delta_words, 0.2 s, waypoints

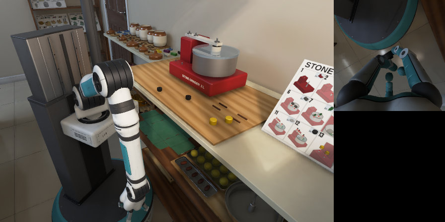R -167 867 596, -25 90 35, 54 43 -72, 32, tips 0 18 123, 19 -5 151, 16 22 108, -16 22 108, -19 -4 151. Base. Camera 1347, 0 53 85, 100 0 0

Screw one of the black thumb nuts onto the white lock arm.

R right 20 up 39 near 27 tipnear 2 tipright 1 close 1t500500500i490501496m501500500r500500500l510501496 B500500500
